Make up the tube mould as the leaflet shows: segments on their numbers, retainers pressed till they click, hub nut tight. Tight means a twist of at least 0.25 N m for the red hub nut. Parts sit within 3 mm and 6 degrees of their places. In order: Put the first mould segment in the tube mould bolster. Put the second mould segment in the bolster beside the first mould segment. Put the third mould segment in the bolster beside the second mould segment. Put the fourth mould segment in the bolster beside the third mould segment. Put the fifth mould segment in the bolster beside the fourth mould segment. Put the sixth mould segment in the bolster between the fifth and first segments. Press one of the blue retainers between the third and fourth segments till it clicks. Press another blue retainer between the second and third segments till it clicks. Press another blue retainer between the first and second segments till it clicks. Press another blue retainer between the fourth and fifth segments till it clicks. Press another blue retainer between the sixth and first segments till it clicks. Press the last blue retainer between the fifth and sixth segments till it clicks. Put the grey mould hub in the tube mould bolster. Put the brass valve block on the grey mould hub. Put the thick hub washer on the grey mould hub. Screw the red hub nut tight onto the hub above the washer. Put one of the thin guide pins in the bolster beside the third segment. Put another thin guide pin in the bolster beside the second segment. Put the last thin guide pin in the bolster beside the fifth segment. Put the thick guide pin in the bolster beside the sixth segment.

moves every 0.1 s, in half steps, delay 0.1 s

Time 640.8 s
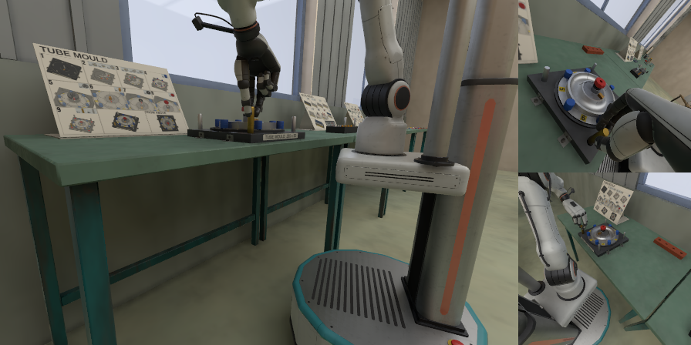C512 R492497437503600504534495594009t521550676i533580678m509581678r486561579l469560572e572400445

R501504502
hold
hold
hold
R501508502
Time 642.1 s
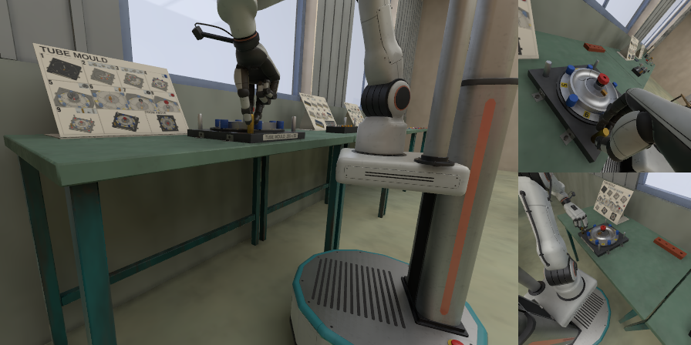C512 R491502437502600504534495594009t521550676i533580678m509581678r486561579l469560572e570401444

R503500501t500504499i500498500m500497499
R503492501t500499500i500501500m500501500
R504478502t500499500i500501500m500501500
R504448502t500499500i500502500m500502500
R507418503t500499500i500503500m500502500
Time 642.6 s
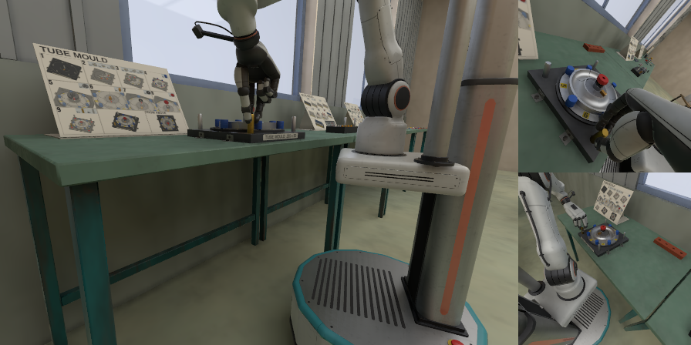C512 R492500437503600504534495594013t521547677i534581678m509583679r486561579l469560572e571401444

R525396505t500495500i500507500m500507500r500499502l500499502
R547388509498500501500t500490500i500512500m500512499l500500504
R574400512t501485500i500516500m500515499r500497509l500498505
R592422514497502499500t501483500i500517500m500516500r500498506l501497508
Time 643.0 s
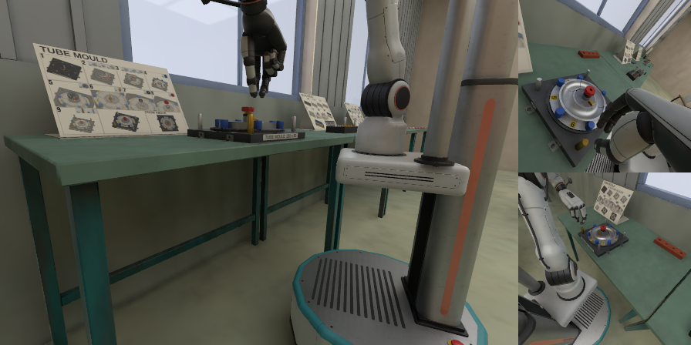C512 R496479438502600503534496594025t521542677i534588678m509590678r486560581l468559574e581397449

R592454514497502499500i500513500m500512500l501498505
R578480512497500499500r500500503
R548494506l501500502
R515498504i500501500r500500503l501500502
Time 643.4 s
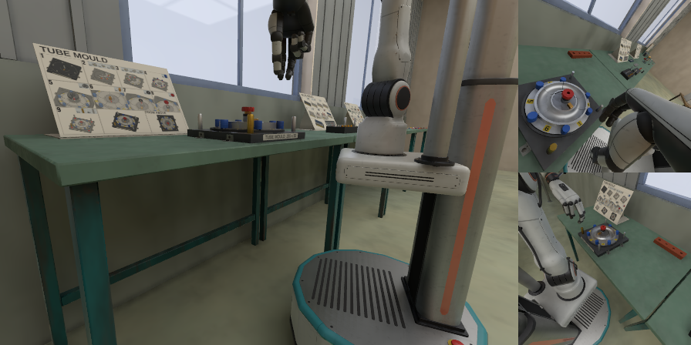C512 R515467440499600500534500594059t521526677i534606678m509607678r486558588l469557581e599394458

R501502502r500500503l501500502
Rr500500503l501499502
Rr500500503
hold
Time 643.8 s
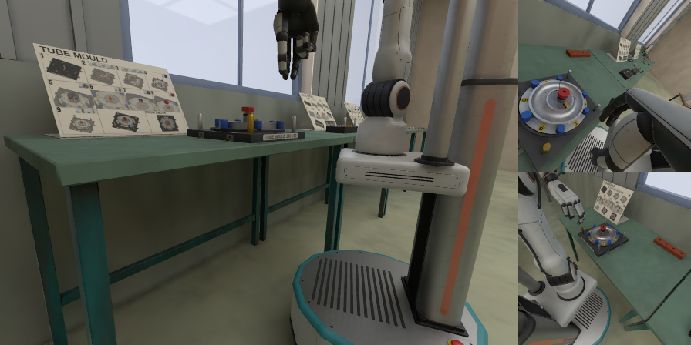C512 R517467440500600501534499594060t521525677i534607678m509607678r486557592l470556584e600394458

Rr500500501
hold
hold
hold
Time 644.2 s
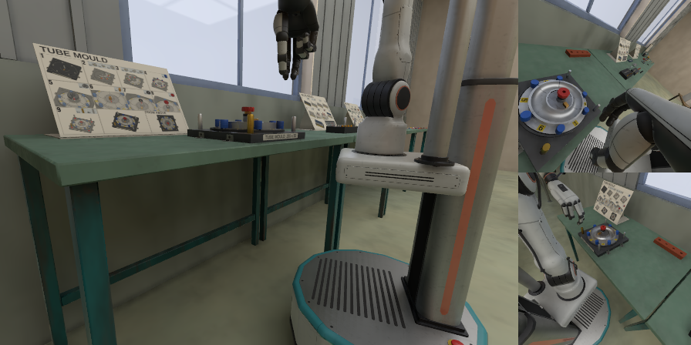C512 R517467440501600501534499594060t521525677i534607678m509607678r486557593l470555584e600394458

hold
hold
hold
hold
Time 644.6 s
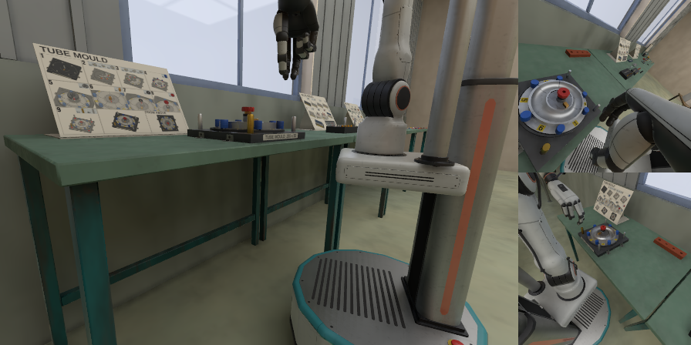C512 R517467440501600501534499594060t521525677i534607678m509607678r486557593l470555584e600394458

done
